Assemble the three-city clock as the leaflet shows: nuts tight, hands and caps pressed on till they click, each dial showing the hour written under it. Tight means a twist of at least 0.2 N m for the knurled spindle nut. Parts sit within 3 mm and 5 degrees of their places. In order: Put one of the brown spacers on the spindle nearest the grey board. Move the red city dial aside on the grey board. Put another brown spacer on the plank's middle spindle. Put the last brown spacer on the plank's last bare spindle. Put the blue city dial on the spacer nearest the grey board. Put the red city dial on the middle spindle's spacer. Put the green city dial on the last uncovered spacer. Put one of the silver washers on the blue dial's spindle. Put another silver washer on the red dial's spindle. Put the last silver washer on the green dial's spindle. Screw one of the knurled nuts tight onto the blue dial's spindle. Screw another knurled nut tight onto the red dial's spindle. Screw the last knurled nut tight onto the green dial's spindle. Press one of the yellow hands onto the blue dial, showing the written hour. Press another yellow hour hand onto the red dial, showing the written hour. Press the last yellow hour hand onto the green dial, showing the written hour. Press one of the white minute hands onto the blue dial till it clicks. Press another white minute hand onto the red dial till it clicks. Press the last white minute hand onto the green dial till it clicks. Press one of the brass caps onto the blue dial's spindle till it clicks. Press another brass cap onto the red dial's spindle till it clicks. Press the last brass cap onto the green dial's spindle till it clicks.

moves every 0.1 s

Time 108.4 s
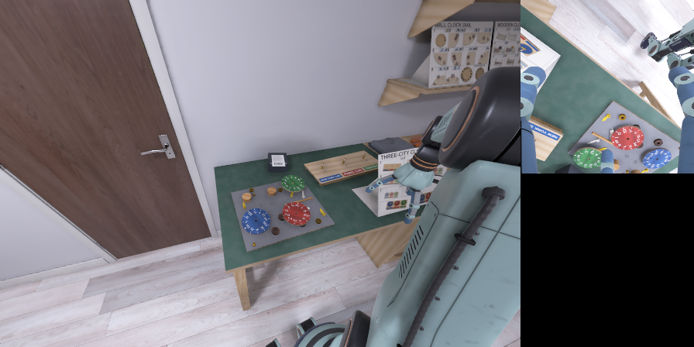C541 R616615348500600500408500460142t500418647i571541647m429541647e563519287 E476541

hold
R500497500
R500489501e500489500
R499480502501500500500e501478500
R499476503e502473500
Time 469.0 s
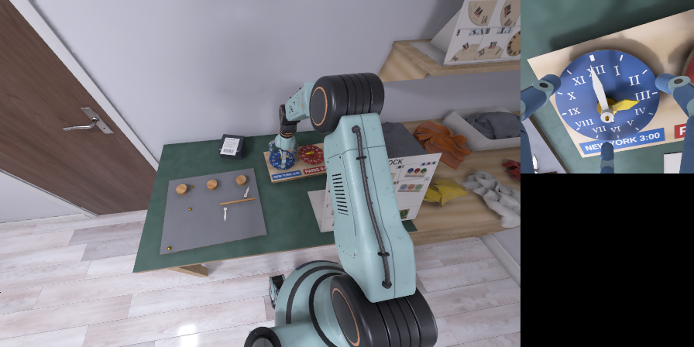C556 R527668389499600500583501444118t500434646i559534646m442533647e538550323 E493556

R500499500t500498500
hold
R500494500
R499488499
R494480495501498500500
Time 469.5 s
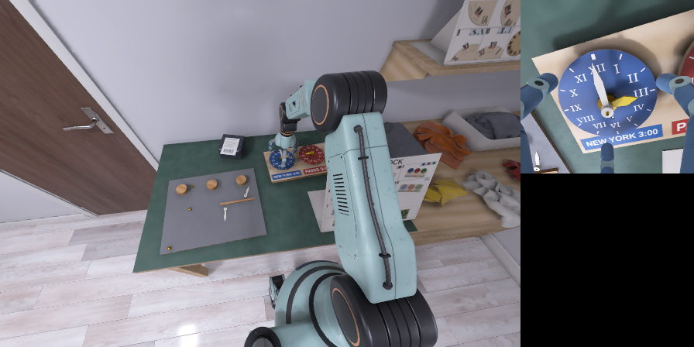C556 R527665389499600500583501444120t500432646i559534646m442534647e539548321 E493556

R485475489501495501500
R471482480501493501500
R460494473502491501500
R455501469502490501500
R455502469503489502500
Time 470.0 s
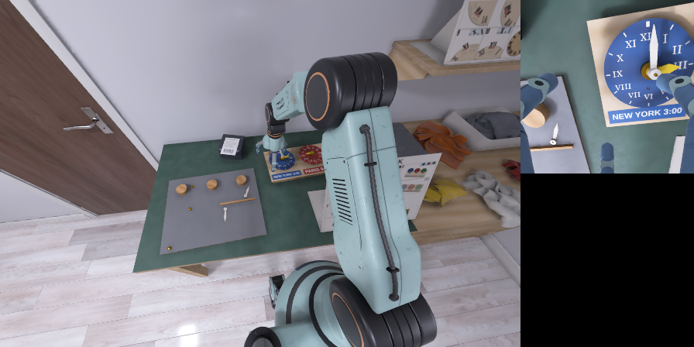C556 R510658378498600504590504456120t500432646i559534646m442534647e531538313 E493556

R455504469503488502500
R454504469503487502500
R454504469503487501500
R455504469503487501500
R454504469504487502500
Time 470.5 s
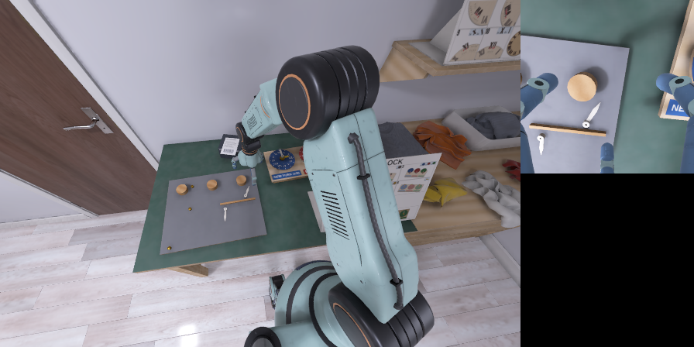C556 R485660361494599509598508480120t500432646i559534646m442534647e519534304 E493556

R455504469504488502500
R455504469503488501500
R455504470503488501500
R460506473503489501500
R468507477503491501500
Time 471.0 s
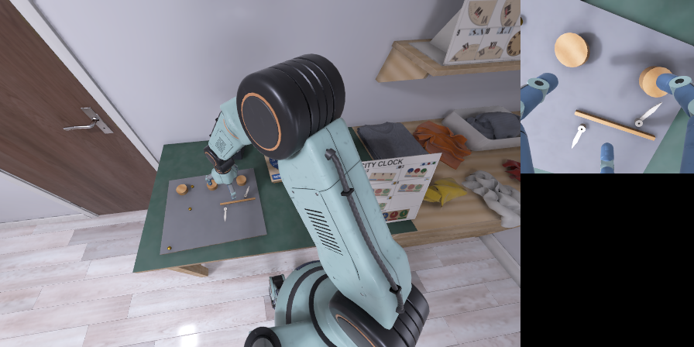C556 R461662345490598514599510503120t500432646i559534646m442534647e507534296 E493556

R480509486503492501500
R492510495502493500500
R498507499501496500500
R500503500
hold
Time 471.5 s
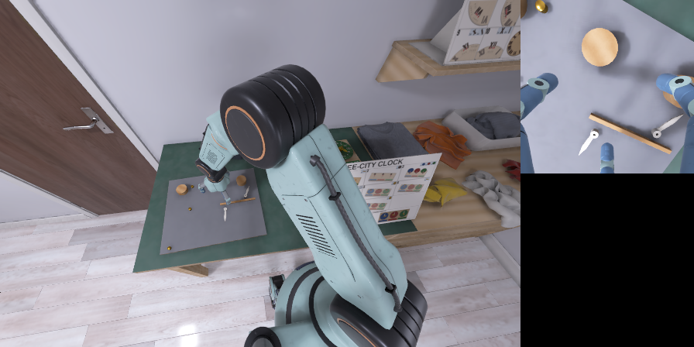C556 R455666341488598516599510513120t500432646i559534646m442534647e503536295 E493556

hold
R500507500
R500513499501500501500
R499516499
R500515499
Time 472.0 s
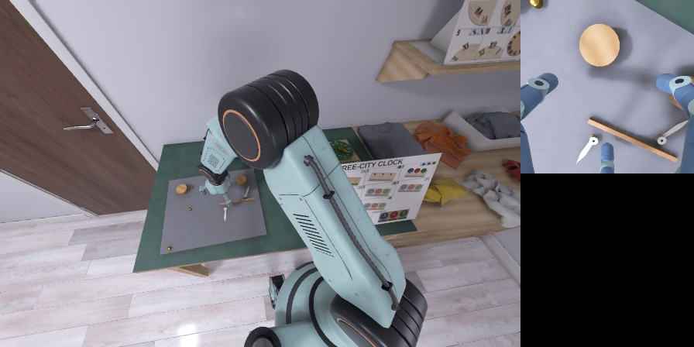C556 R455671341487598517599511513120t500432646i559534646m442534647e502539297 E493556

R500509500
hold
R500500500
hold
R500501500
R500502500
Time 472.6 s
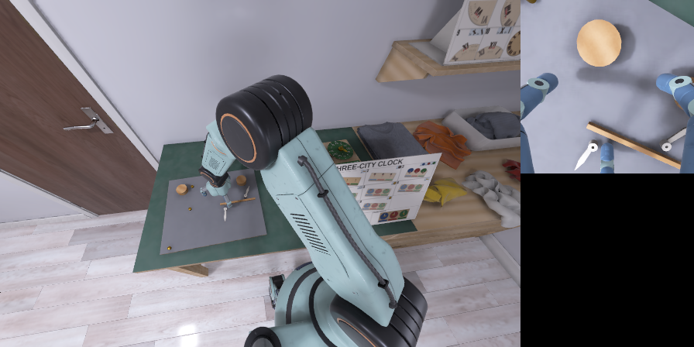C556 R455674341487598517599511513120t500432646i559534646m442534647e501540297 E493556

R500504500
R500504500
R500504500
R500500500
hold
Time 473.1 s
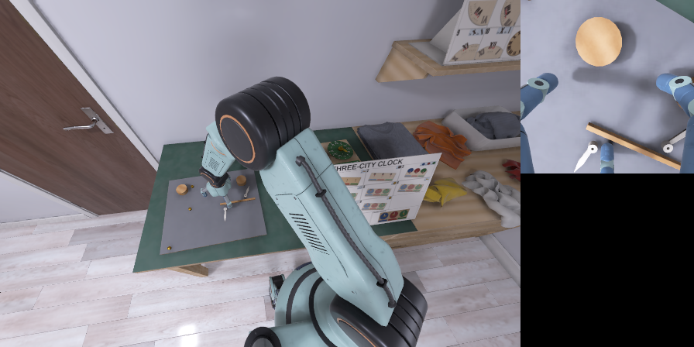C556 R455674340488598517599510513120t500432646i559534646m442534646e500541298 E493556

hold
hold
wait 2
R498500499
R496499497m499501500
R494499496m499500500
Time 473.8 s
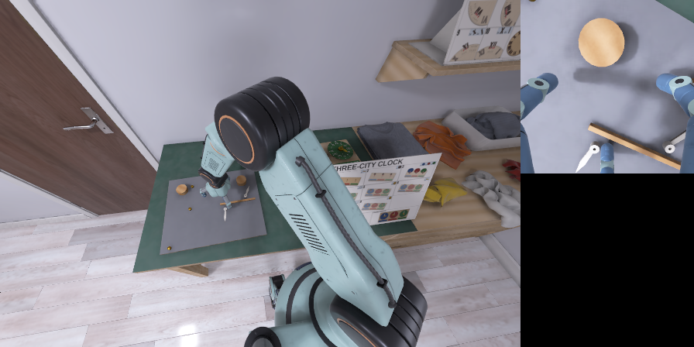C556 R454674340487598517599511513120t500432646i559534646m441534647e500541297 E493556

R493500495
R492501494
R491500494
R492500494
R493500494
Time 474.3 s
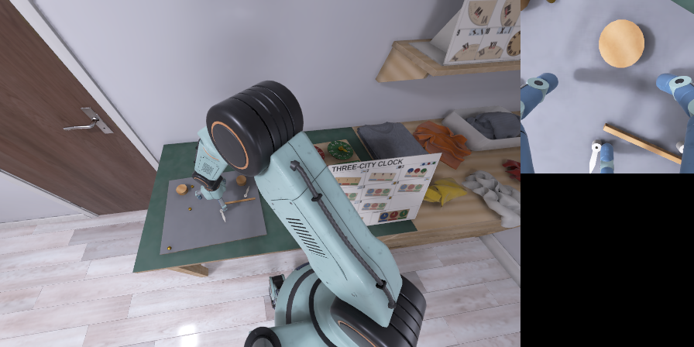C556 R450674337487598517599511513120t500432646i559534646m441534647e497541296 E493556

R494500495
R495500497
R497500498
hold
hold
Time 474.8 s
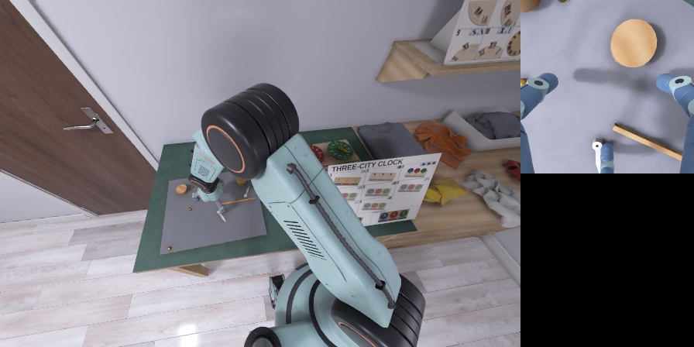C556 R448674335487598517599511513120t500432646i559534646m441534647e496542295 E493556

hold
R500495500
R501489501
R508484506500503500500
R517482511499507500500
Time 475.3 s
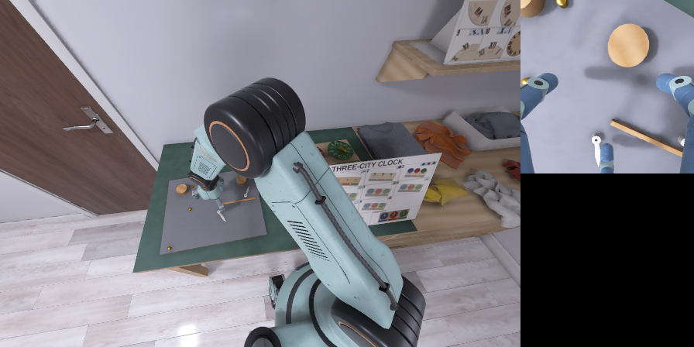C556 R449670336487598518599511511120t500432646i559534646m441534647e499539294 E493556

R527484519499511500500
R536488525500514500500
R540492528500516500500
R540495528500517499500
R534498525500517499500
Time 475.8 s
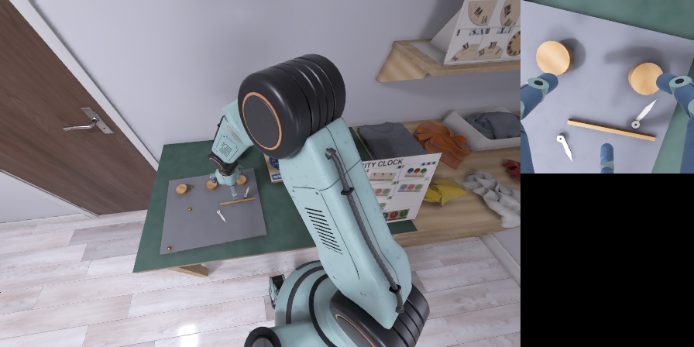C556 R468664349492598519598511485120t500432646i559534646m441534647e509534298 E493556

R528501520500516499500
R516505512500514499500
R506508505500512500500
R500507500
R499502500501502500500
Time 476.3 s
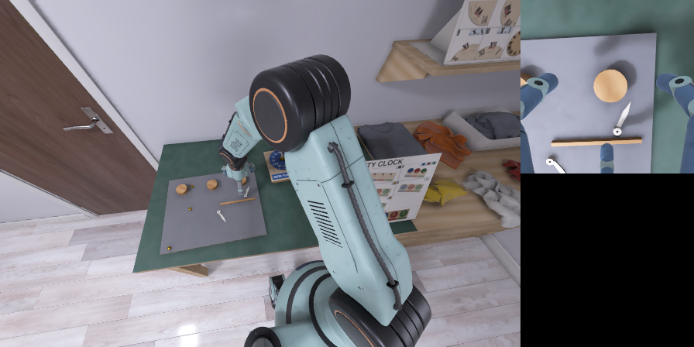C556 R476666355497598520592511462120t500432646i559534646m441534647e512536301 E493556

R500500500
hold
R500501499
R499507499
R499513498499500499500
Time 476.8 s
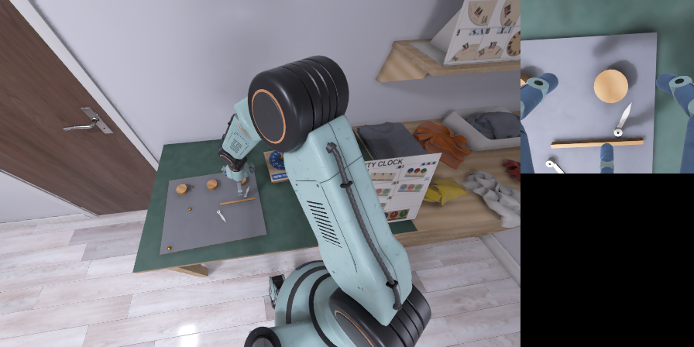C556 R476668355497598521592511462120t500432646i559534646m441534647e511536302 E493556

R499516499
R499514500
R500509500
hold
hold
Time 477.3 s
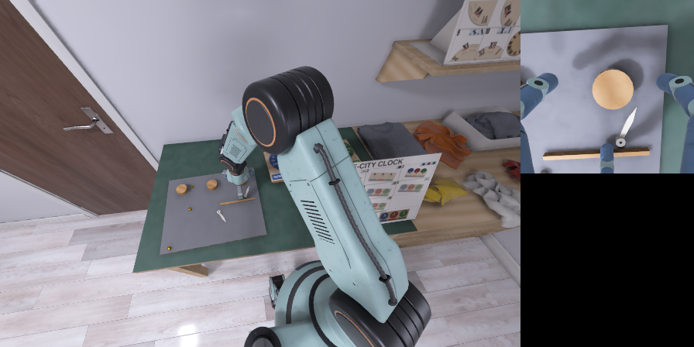C556 R475673354498598520592510462120t500432646i559534646m441534647e509540304 E493556

hold
R500501500
R500502500
R500503500
R500504500
R500504500
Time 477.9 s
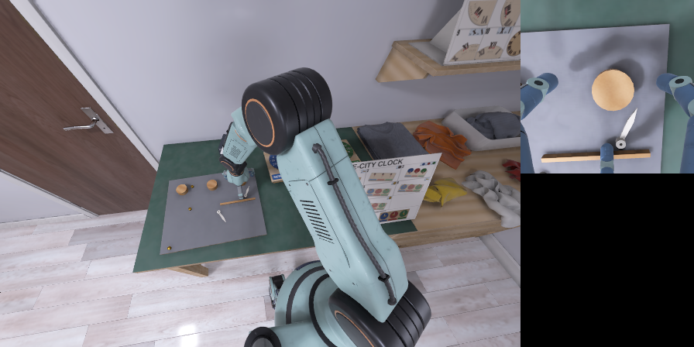C556 R475675355498598520592510462121t500432646i559534646m441534646e509541304 E493556

R500500500m501500500
hold
hold
hold
hold
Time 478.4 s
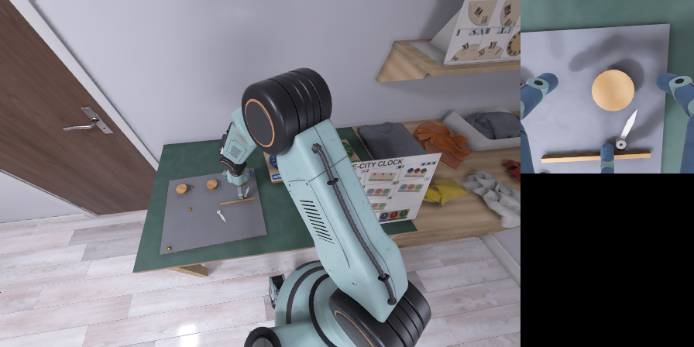C556 R475675354498598520592510462120t500432646i559534646m441534646e509541304 E493556

hold
R502500501
R504499502
R507499503
R509500504
R509500505
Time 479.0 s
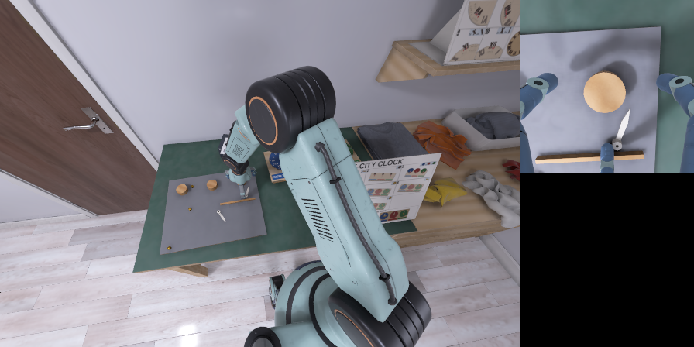C556 R478674356498598520592510462120t500432646i559534646m441534646e510540305 E493556

R509500505
R509500504
R509500504
R507500504
R505500503
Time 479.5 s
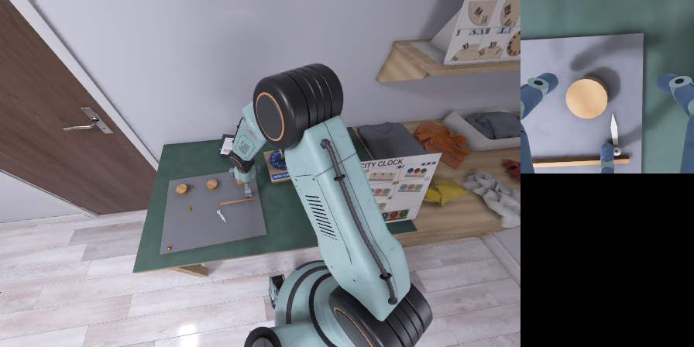C556 R483674358498598520592510462120t500432646i559534646m441534646e513540306 E493556

hold
hold
R500500500
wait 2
R499500498
R497500496
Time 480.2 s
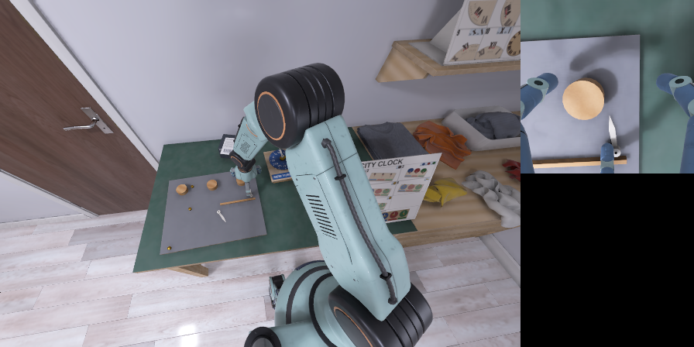C556 R483674358498598520592510462120t500432646i559534646m441534646e513540306 E493556

R498500495
R500500495
R502500496
R504500499
R506500501
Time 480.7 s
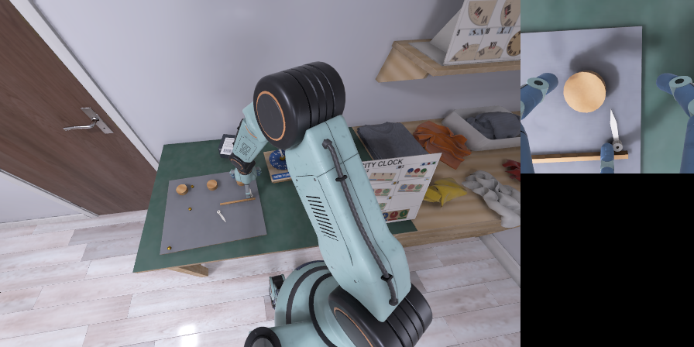C556 R484674356498598520592510462120t500432646i559534646m441534646e513539306 E493556

R506500501
R505500501
R505500501
R505500501
R506500502
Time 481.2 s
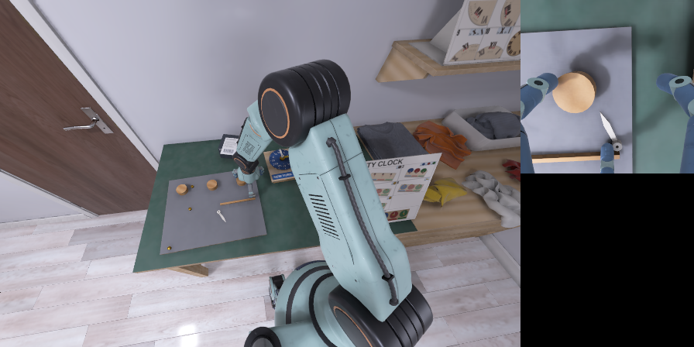C556 R487674357498598520592510462120t500432646i559534646m441534646e515539306 E493556

R506500502
R504500501
hold
hold
R500499500t500501500i498499500m502499500
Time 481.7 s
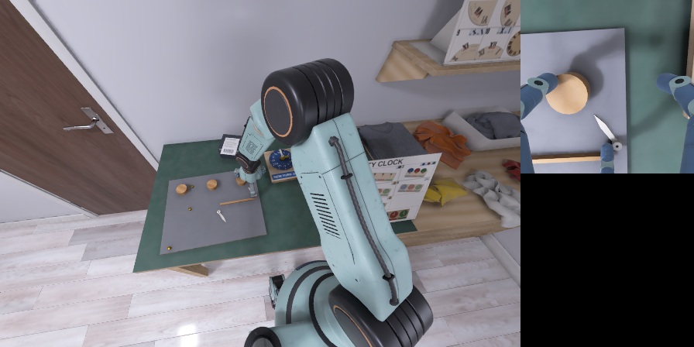C556 R488674357498598520592510462120t500432646i559534646m441534646e516539307 E493556

R500494500t500512500i489493500m511494500
R501489498500499499500i489493500m511494500
R504485488498492498500t500509500i489493500m511494500
R508485477495483497500t500505500i489494500m511494500
R511493470493475496500t500504500i489494498m511494499
